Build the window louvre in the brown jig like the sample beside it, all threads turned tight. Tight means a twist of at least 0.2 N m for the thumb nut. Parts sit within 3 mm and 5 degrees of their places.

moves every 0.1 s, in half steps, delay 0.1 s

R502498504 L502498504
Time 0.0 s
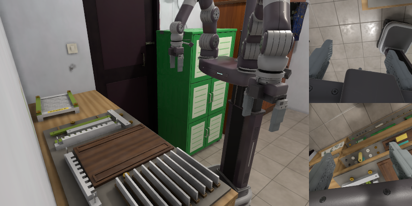C523 R533565536501600500532500405094e569456563 L580572380500600500467500595094e599474434

R502504504 L502504504
R500520503e498518499 L502516501e498520499
R502536501e500536500 L502532501e500536500
R502542501e500544500 L500542503e500544500
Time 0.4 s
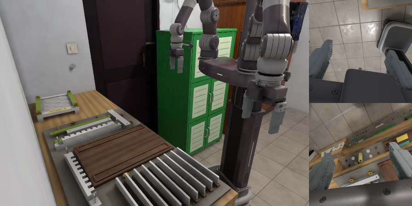C523 R533570536501600501532500405094e569460563 L580576380501600500467500595094e599478434

R500542503e500542500 L500542503e500542500
R502536504e503538503 L502534504e502538501
R502520504e506526505 L503518503e502526504
L503504503
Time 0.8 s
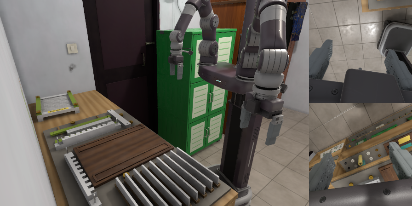C523 R533577536501600501532500405094e569468563 L580584380501600500467500595094e599486434

hold
hold
R502500501
hold
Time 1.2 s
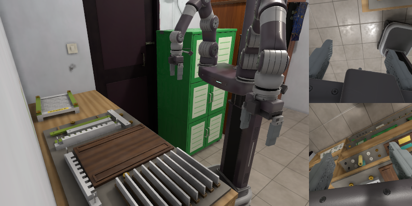C523 R533577536501600501532500405094e569468563 L580584380501600500467500595094e599487434

L490492515500504500500
L470480538500510500500
L454468556499516502500
L448464569500520500500
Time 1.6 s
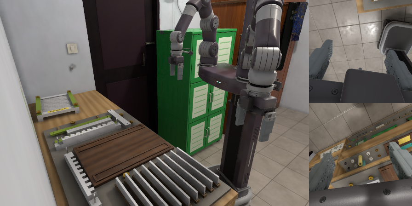C523 R533577536501600501532500405094e569468563 L575581385501600500472500596094e598485437

L447464579500522500500
L449464586500524500500
L454462593502524501500
L460462598502526501500
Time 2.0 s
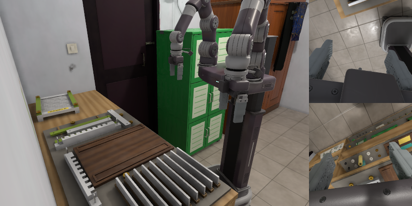C523 R533577536501600501532500405094e569468563 L562573405500600499491501600094e595475452

L465464605503528500500
L472466608503528500500
L482470606502526501500
L490472606502526501500
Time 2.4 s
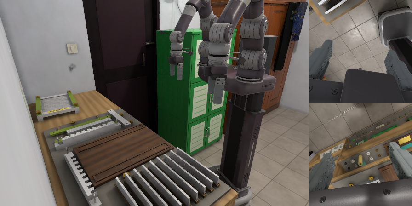C523 R533577536501600501532500405094e569468563 L555566427500600499512501599094e597468467

L499476602503526500500
L507480596503526500500
L512482587503524500500
L516486580503522500500
